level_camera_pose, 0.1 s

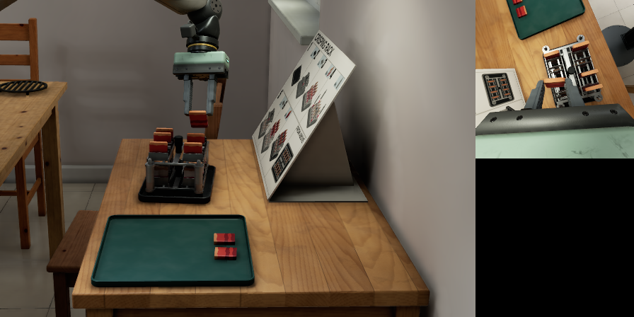R -74 401 1530, -3 87 -49, -97 9 21, 37. Base. Camera 564, 1 31 95, 100 -2 0
R482600632497587451403509521037 B500500500

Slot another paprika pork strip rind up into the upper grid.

R481603638497580440401505512035
